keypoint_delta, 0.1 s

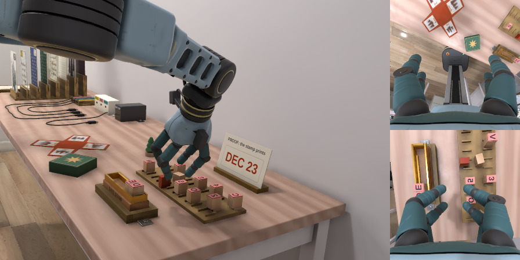R -23 256 735, -23 90 38, 86 1 51, 28, tips 19 -22 131, 19 22 131, -19 22 131, -19 -22 131. L -359 20 1000, 0 100 0, 85 0 -53, 112, tips 19 66 131, 19 -66 131, -19 -66 131, -19 66 131. Camera 348, 1 24 97, 100 -6 0

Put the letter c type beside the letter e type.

R577514506501501503512500502t500501500i500500500m500500499r500500500 L500500500
